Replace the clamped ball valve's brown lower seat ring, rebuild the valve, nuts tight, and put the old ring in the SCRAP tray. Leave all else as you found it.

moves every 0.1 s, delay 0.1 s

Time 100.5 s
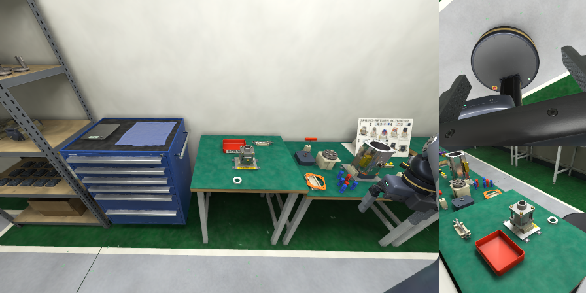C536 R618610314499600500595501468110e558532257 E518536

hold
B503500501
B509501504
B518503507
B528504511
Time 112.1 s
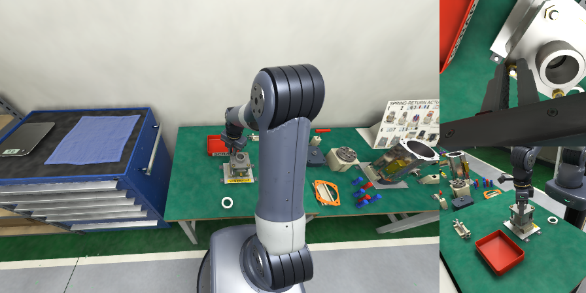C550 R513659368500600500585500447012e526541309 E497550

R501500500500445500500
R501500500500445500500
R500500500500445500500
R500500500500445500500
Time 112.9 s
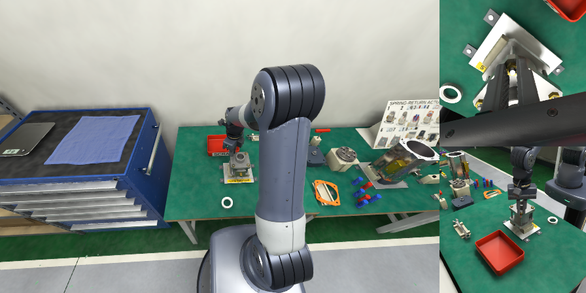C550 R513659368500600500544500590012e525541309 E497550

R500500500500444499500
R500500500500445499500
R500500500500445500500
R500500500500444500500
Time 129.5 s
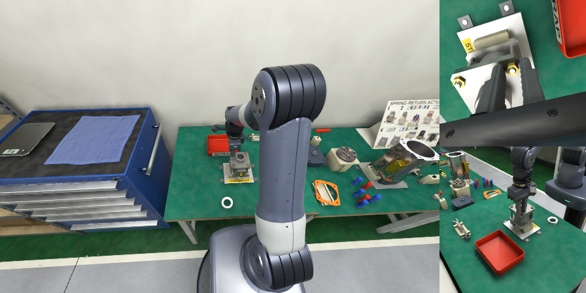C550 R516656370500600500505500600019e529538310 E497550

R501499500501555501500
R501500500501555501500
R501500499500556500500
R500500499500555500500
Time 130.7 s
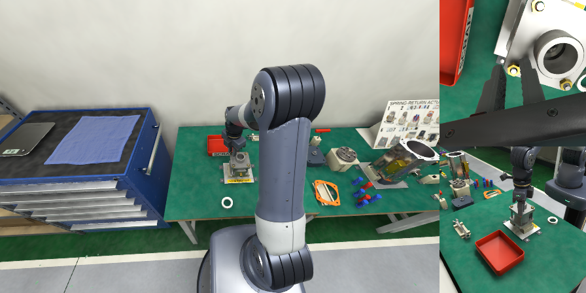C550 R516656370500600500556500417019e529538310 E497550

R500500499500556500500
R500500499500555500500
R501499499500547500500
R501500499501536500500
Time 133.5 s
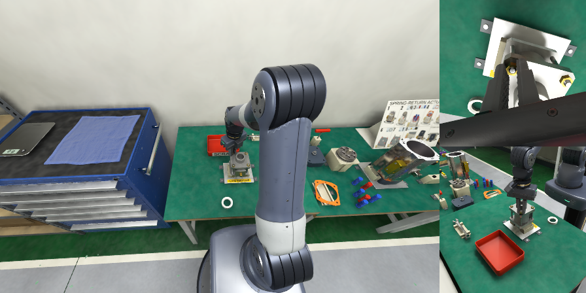C551 R513658368500600500575500566012e526540308 E497550

R500499500501444500500
R500499500501444500500
R500499500500444500500
R500500500500445500500
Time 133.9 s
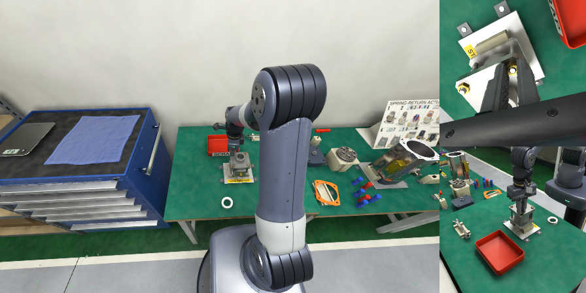C550 R516656370500600500500500600012e529538310 E497550

R500499500500445500500
R500499500500444500500
R500498499500444500500
R500498499500445500500
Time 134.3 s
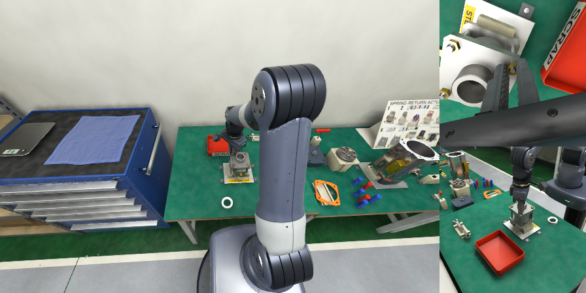C550 R516656370500600500426500567012e529538310 E497550

R500498499500453500500
R500497499500463500500
R500497499500479500500
R500497499500492500500
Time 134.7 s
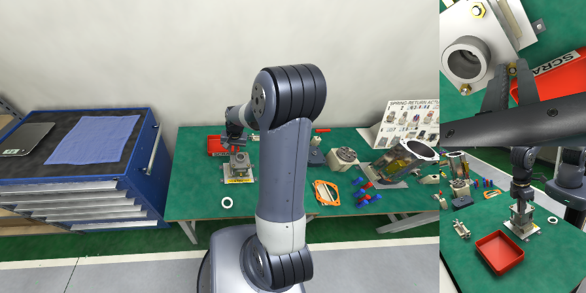C550 R516656370500600500401500510012e529538309 E497550

hold
hold
R501499499
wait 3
R500499499500500500510
R500499499500500500507
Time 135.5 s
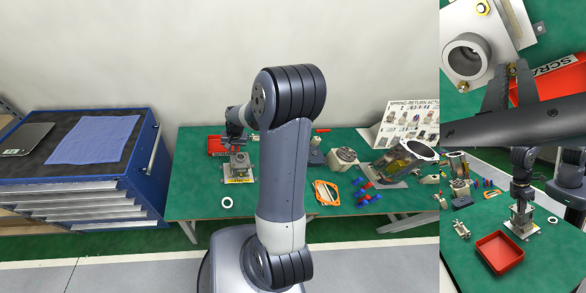C550 R516656370500600500400500507012e530538310 E497550

hold
hold
R501500499500505500500
R501499499500526500500
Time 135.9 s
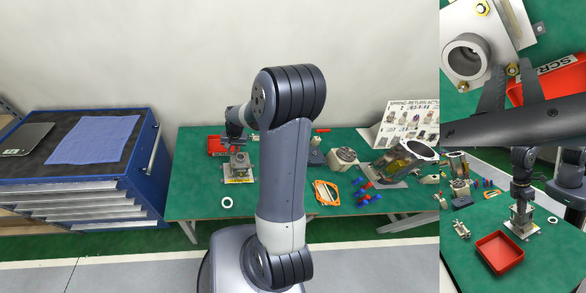C550 R516656370500600500400500507019e529538310 E497550

R501498499500546500500
R500498499500554500500
R500499499500555501500
R501500500501555501500
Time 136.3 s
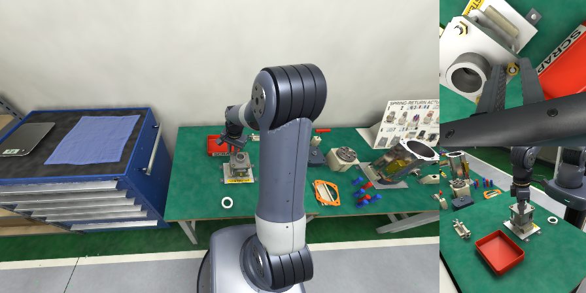C550 R516656370500600500420500560019e529538309 E497550

R501500500500556500500
R501499499500556500500
R500499499500555500500
R500500499500555500500
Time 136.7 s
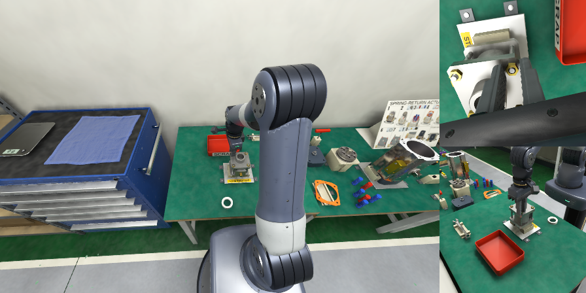C550 R516656370500600500491500600019e530538309 E497550

R500500500500556500500
R501500500500556501500
R501500499500555501500
R501500499500555500500
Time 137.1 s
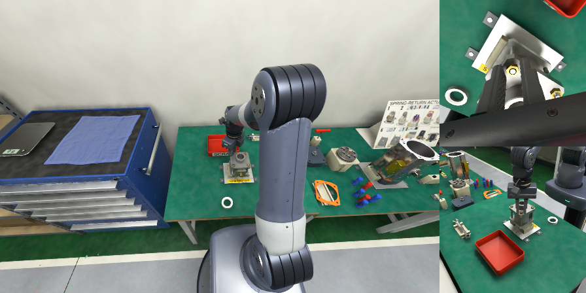C550 R516656370500600500567500574019e529538310 E497550

R500499499500555500500
R500499499500556500500
R501499499500556500500
R501500500500556500500
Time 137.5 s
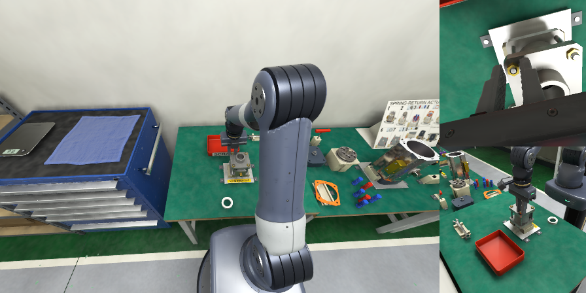C550 R516656370500600500600500500019e529538310 E497550

R501500499501556501500
R501500499501555501500
R501499499500555500500
R500499500500555500500
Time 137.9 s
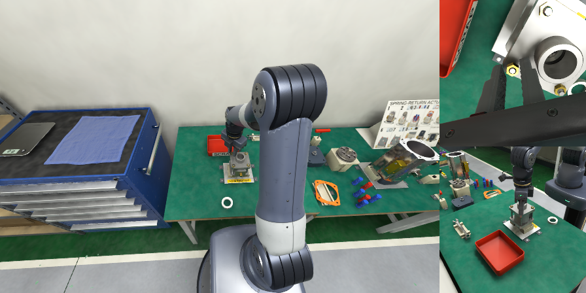C550 R516656370500600500567500426019e530538309 E497550

R500500500500556500500
R500500499500556501500
R501500499500553501500
R501499499500544500500
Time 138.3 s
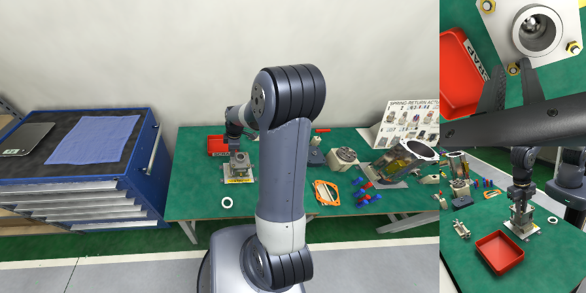C550 R516656370500600500490500401019e529538310 E497550

R501499499500532500500
R500500499500517500500
hold
hold
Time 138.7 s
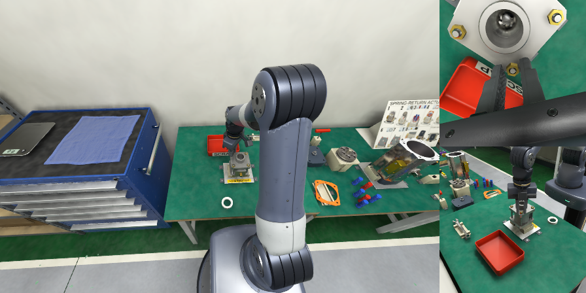C550 R516656370500600500444499417019e530538310 E497550

R501499500501500500490
hold
hold
hold
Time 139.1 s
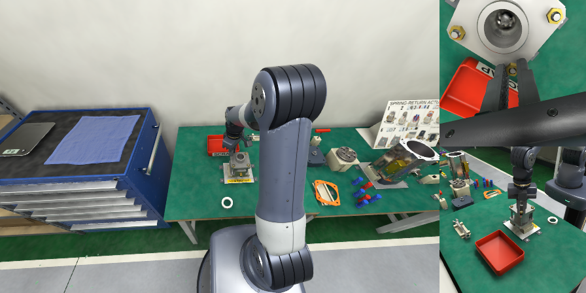C550 R516656370500600500444500417013e529538310 E497550

R501499499500494500500
R501499499500474500497
R501499499500455500497
R501499500500447500497
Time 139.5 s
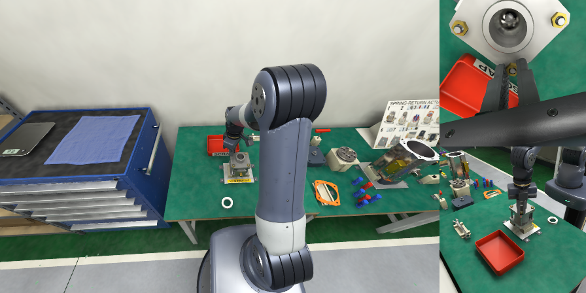C550 R516656370500600500458500409013e530538310 E497550

R501499500500444499506
R501499500500444499500
R501499500500445500500
R501499500500445500500
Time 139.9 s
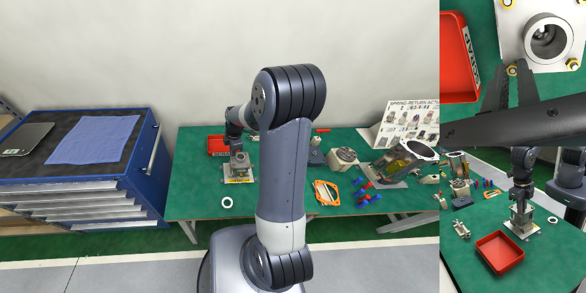C550 R516656370500600500538500407012e529538310 E497550

R501499500500445500500
R501499500500444500500
R501499500500444500500
R500499500500445500500
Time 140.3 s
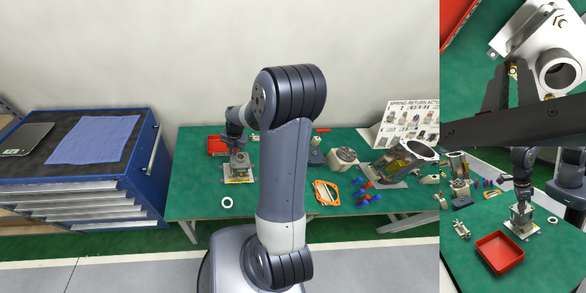C550 R516656370500600500594500466012e530538310 E497550

R500499500501444500500
R500499500501445500500
R500499500500444500500
R500499500500445499500
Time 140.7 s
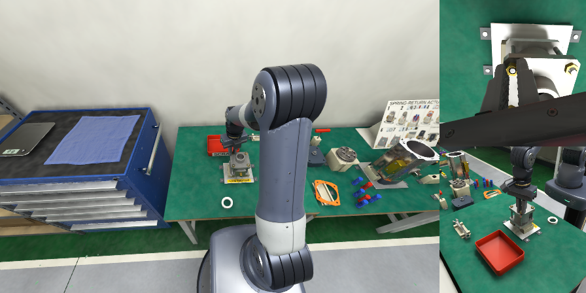C550 R516656370500600500588501547012e530538310 E497550

R500499500501445500500
R500499500500445500500
R500499500500444500500
R500499500500445500500
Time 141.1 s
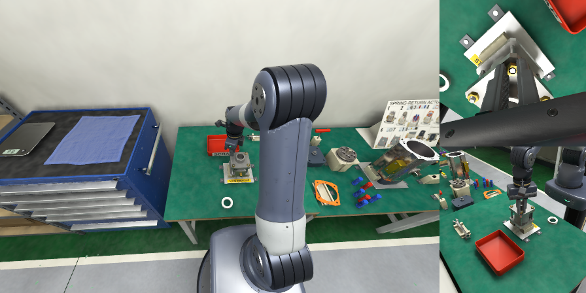C550 R516656370500600500525500597012e529538310 E497550

R500499500500444500500
R500499500500444500500
R500498500500445500500
R500498500500445500500
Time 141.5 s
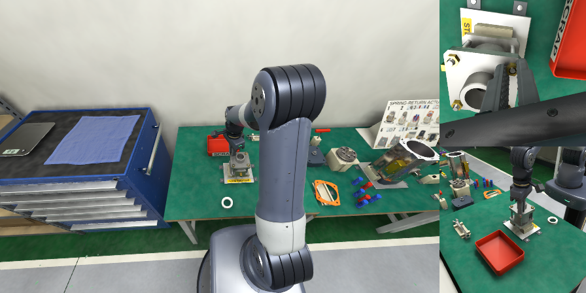C550 R516656370500600499445501583012e529538310 E497550

R500498499501447500500
R500497499501456500500
R500497499500467500500
R500497499500482500500
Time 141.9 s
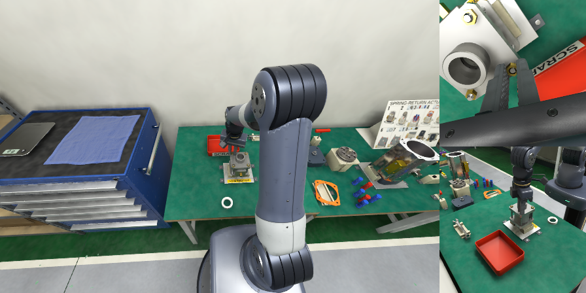C550 R516656370500600500403500523012e529538309 E497550

hold
hold
R501499499
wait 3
R500499499500500500510
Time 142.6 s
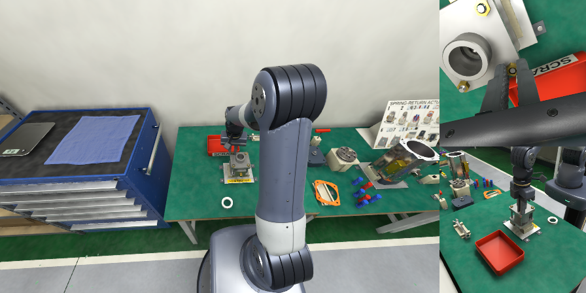C550 R516656370500600500400500507012e529538309 E497550

R500499499500500500507
hold
R501500499
R501500499500502500500
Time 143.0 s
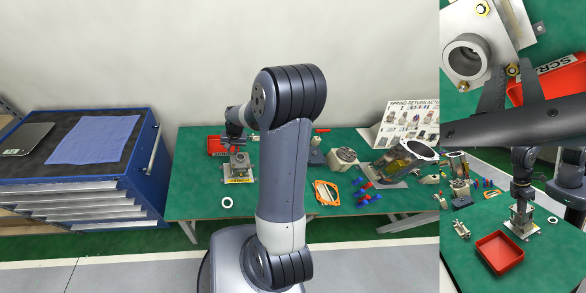C550 R516656370500600500400500507019e529538309 E497550

R501499499500521501500
R500497500500543501500
R500498500500553500500
R501499499500555500500
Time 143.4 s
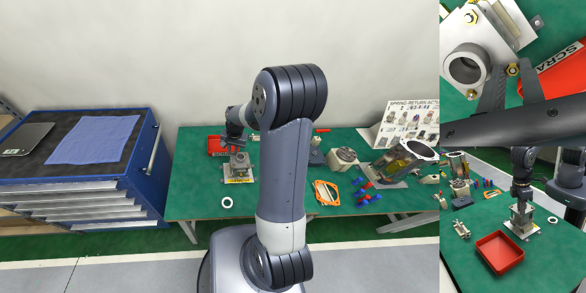C550 R516655370500600500408500538019e530538309 E497550

R501500499500556500500
R501499499500555500500
R500500499500555501500
R500500499500556501500
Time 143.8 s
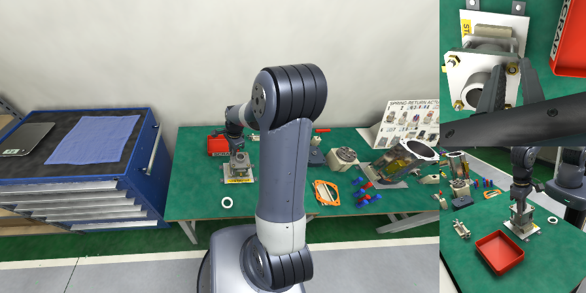C550 R516655370500600500465500594019e529538309 E497550

R501500500500556500500
R501499500500556500500
R500499499500556500500
R500500499500555500500
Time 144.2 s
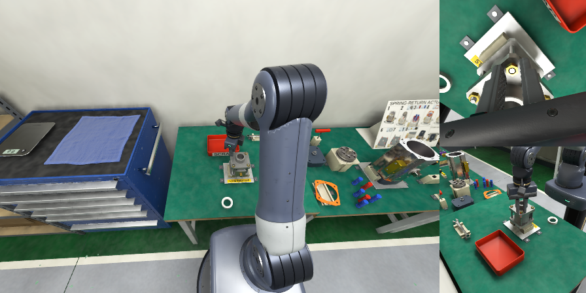C550 R516656370500600500547500588019e530538309 E497550

R501500499500555501500
R501500499500555501500
R501499499500556500500
R500499500500556500500
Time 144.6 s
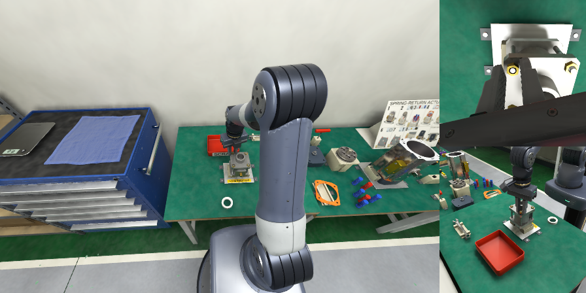C550 R516656370500600500597501525019e530538309 E497550

R500499500500556500500
R501500499500555500500
R501500499501555500500
R501500499501556500500
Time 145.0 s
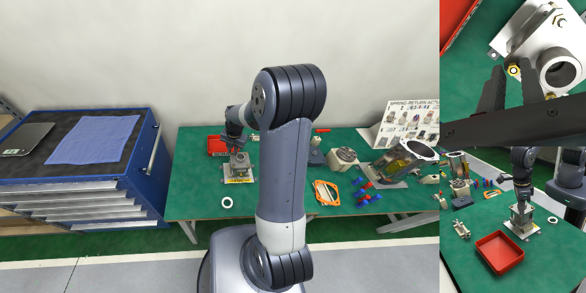C550 R516656370500600500584500445019e529538310 E497550

R500500499500555501500
R500500500500555501500
R501499500500555500500
R501499499500555500500
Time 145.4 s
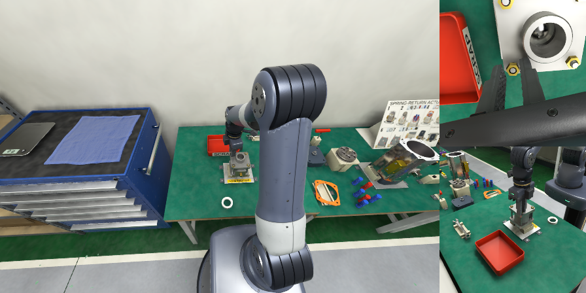C550 R516656370500600500515500401019e530538310 E497550

R500500499500546500500
R500500499500535500500
R501499499500520500500
R501499499501507500500
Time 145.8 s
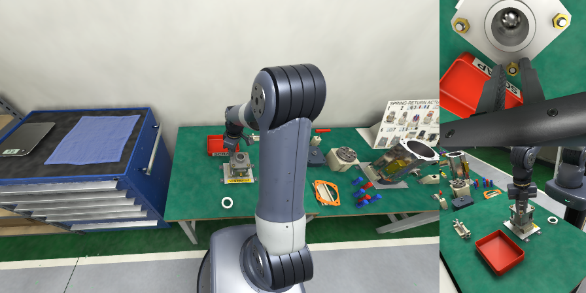C550 R516656370500600499449500414019e529538310 E497550

hold
R500500500500500500490
hold
hold
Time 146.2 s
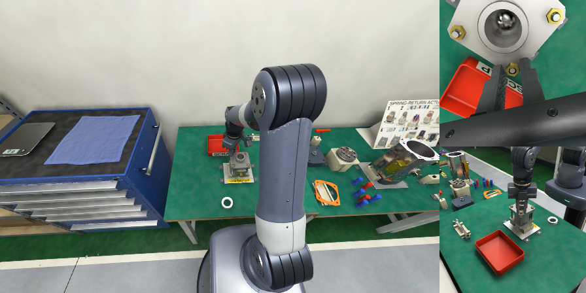C550 R516656370500600500444500417015e529538310 E497550

R501499499
R501499499500497500500
R501499499500479500497
R501499499500458500497
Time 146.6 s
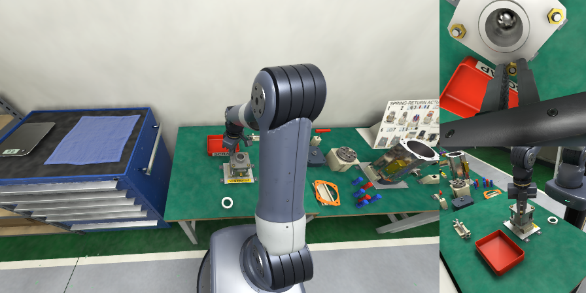C550 R516656370500600500449500414013e529538310 E497550

R501499499500447500497
R501499500500444500506
R501499500500445500500
R501499500500445500500
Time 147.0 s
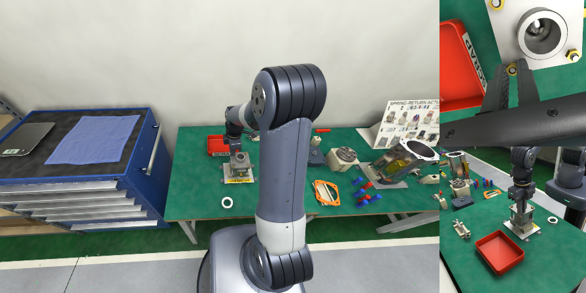C550 R516656370500600500524500403012e530538310 E497550

R501499500500444500500
R501499500500444500500
R501499500500444500500
R501499500500444500500
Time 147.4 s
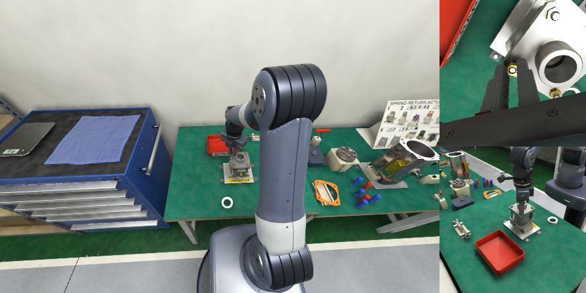C550 R516656370500600500588500453012e530538310 E497550

R501499500501445500500
R500499500501445500500
R500499500500445499500
R500500500500444499500
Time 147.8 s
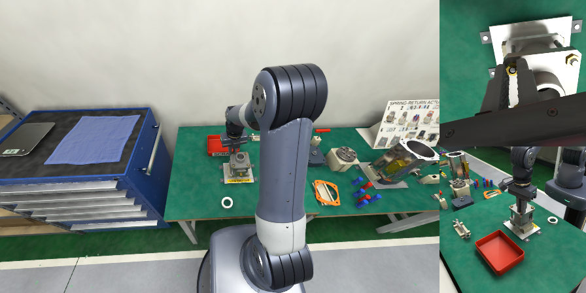C550 R516656370500600500595500533012e530538309 E497550

R500500500500444500500
R500499500500444500500
R500499500500444500500
R500499500500444500500
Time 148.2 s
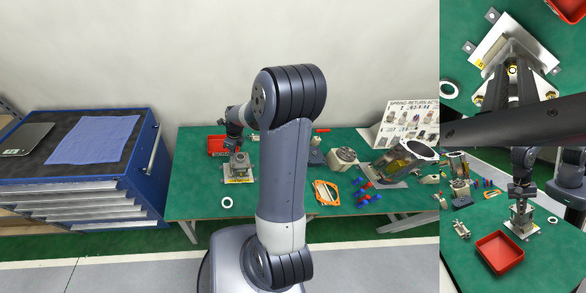C550 R516656370500600500539500592012e529538309 E497550

R500500500500445500500
R500500500500445500500
R500499499500444500500
R500498499500445500500
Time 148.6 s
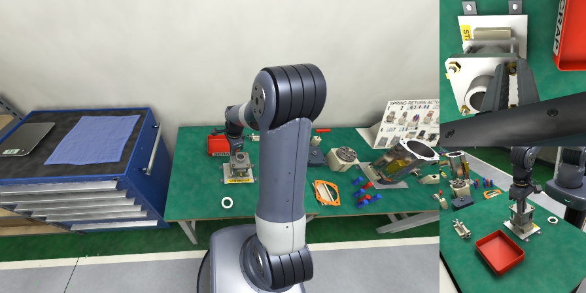C550 R516656370500600500457500590012e529538310 E497550

R500498499500445500500
R500499499500446500500
R500499499500454500500
R500498499500465500500
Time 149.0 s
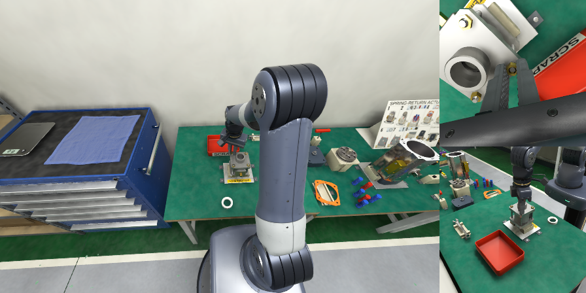C550 R516655370500600500405500532012e529538309 E497550

R501498499500480500500
R501499499
hold
hold
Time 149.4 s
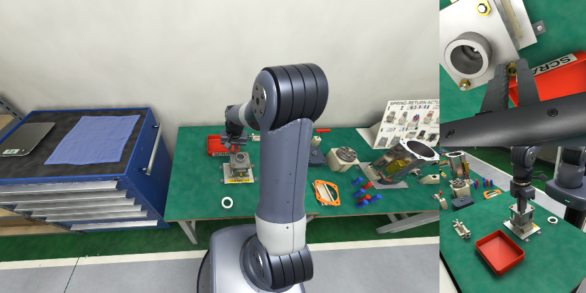C550 R516655370500600500400500507012e530538309 E497550

R499490497500506501500
R496481493500515501500
R489482482500532500500
R482490472500546500500
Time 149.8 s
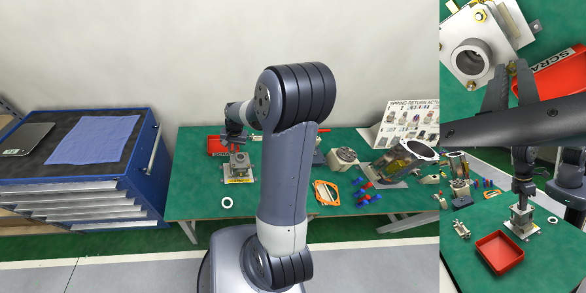C550 R515650368500600500403499524012e530536306 E497550

R478497467500552500500
R477502466500555501500
R479507468500555501500
R481511469499554501500
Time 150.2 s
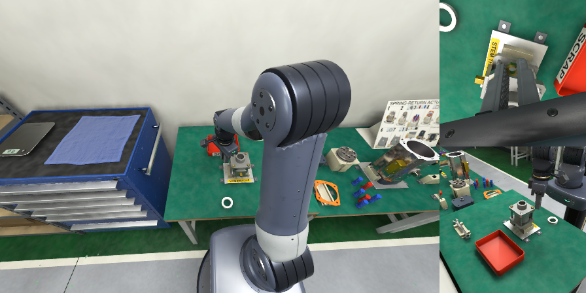C551 R502651352500600501449499586012e524534295 E497550

R482516472499555501500
R483520475500555501500
R485525478500555501500
R488529481500554501500
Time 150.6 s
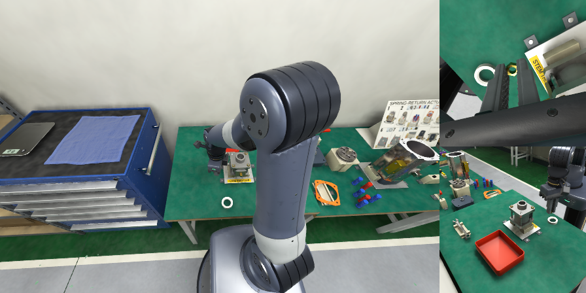C550 R494659341500600500528500596012e520534293 E497550

R490535484499554501500
R492540487500555501500
R494543492500552500500
R497541495500544500500
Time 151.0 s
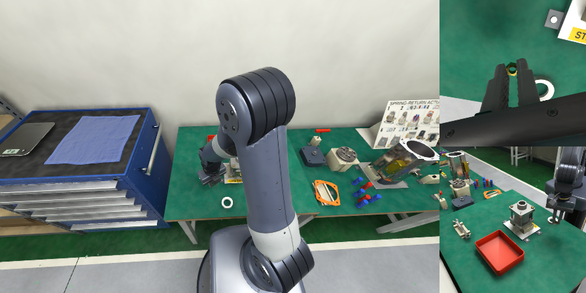C550 R490676334500600500589500545012e511539301 E497550

R499532497500531501500
R501521498500519501500
R501514499500509500500
R501510500
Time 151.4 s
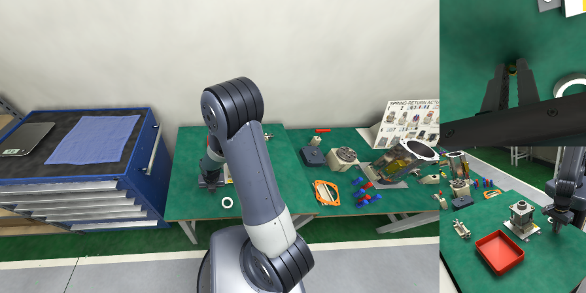C550 R493687334500600500600500506012e508546312 E497550

R501505500
R501501500
hold
hold
R501500500500500501510
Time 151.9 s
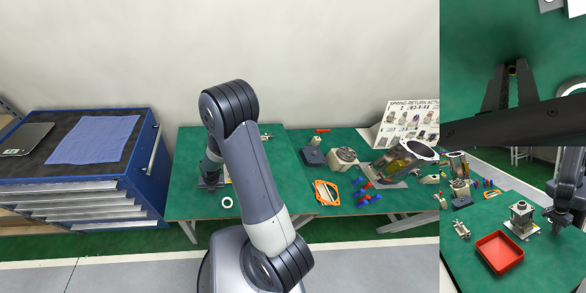C550 R489690333500600500600500505012e502550313 E497550

R501500500500500501507
hold
R501500499
R501495499500501500500
